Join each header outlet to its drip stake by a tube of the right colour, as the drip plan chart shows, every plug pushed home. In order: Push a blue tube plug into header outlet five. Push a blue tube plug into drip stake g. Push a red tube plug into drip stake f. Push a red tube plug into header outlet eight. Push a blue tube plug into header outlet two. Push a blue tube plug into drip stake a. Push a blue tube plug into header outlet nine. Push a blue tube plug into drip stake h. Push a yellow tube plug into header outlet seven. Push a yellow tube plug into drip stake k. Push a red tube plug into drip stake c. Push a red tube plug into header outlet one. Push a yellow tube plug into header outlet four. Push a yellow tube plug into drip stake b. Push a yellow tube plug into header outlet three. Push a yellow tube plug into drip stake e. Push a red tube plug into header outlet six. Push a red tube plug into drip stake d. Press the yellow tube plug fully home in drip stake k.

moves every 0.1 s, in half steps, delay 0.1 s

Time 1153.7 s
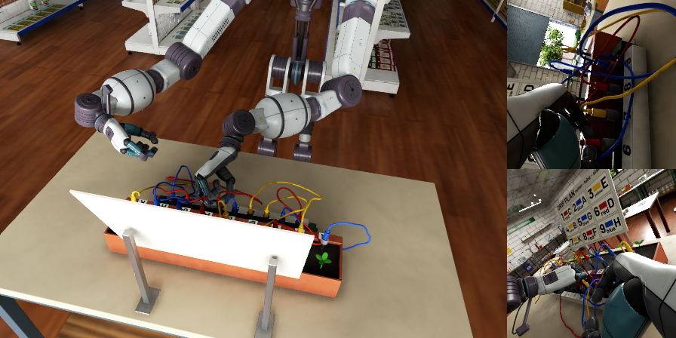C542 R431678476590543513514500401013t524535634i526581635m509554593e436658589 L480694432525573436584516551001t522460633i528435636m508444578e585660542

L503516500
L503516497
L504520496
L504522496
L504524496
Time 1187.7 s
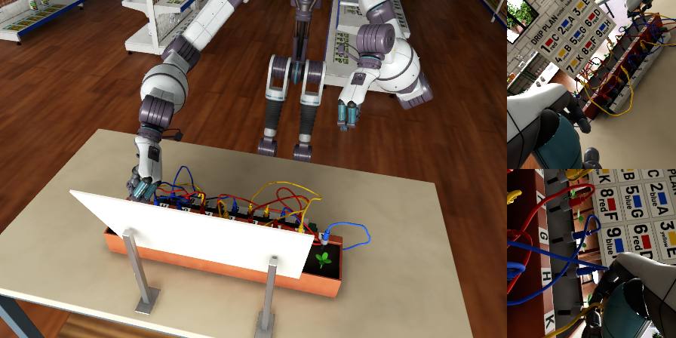C542 R423681422444575466543492410000t524543633i527569635m509554590e437646576 L577649474515599491553500585014t524466633i526417635m509446593e657663555

Rt501512495i502489494m500500496
Rt501508496i502492496m500500496
Rt501509496i502491495m500500496
Rt501511495i502490494m500500496
Rt501509496i501491495m500500496
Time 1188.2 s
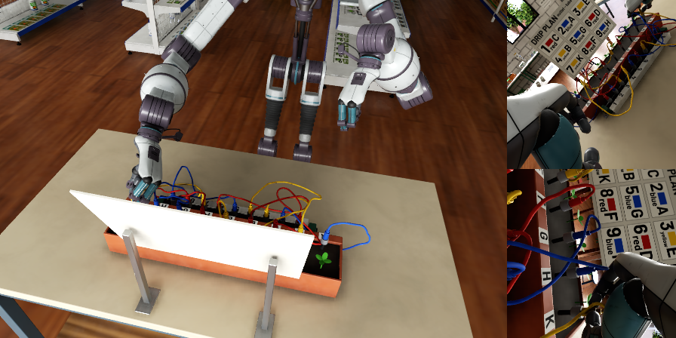C542 R423681422444575466543492410000t524543633i528569636m509554583e437646576 L577649474515598491553500585014t524466633i526417635m509446593e657663555

Rt501510495i502490494m500501497
Rt501510496i502490495m500501498
Rt501507497i501492496m500502498
R497502500497500497500m500501499
R496504499496500493500t501508497
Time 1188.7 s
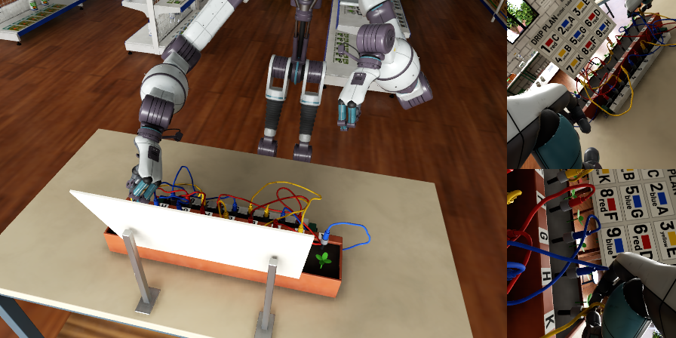C542 R423681422444575466543491410000t524543633i527569636m509556578e437646576 L577649474515599491553500585014t524466633i526417635m509446593e657663555

R496506499t501508496
R496510499t502510496i502490495
R496514499t502511495i502489494
R497518497t502513494i503488493
R497522497t502514493i503486492
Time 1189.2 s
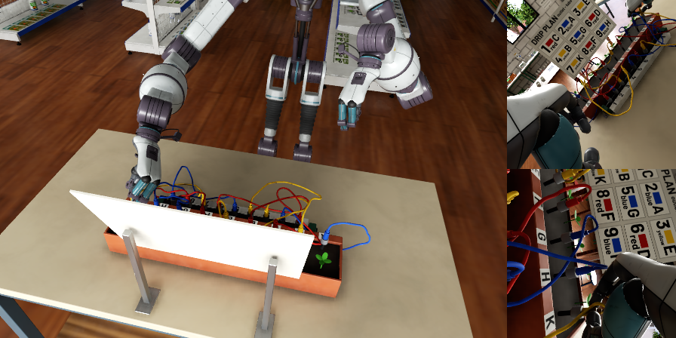C542 R422681422446576464543488411000t524543633i527569636m509556578e437646577 L577649474514599491553500585014t524466633i526417635m509446593e657662555

R497524497t503516493i503485492
R497518497i501484491
R497510497500500500500t505515494
R497502497t505515494
R497498497
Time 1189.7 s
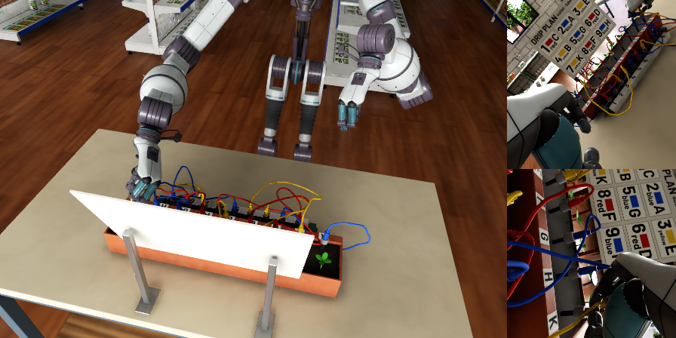C542 R423682423446576464543488411000t521544632i527569636m509556578e437647577 L577649474515599491553500585014t524466633i526417635m509446593e657663555

R497494497
R497492497
hold
R499494499
hold
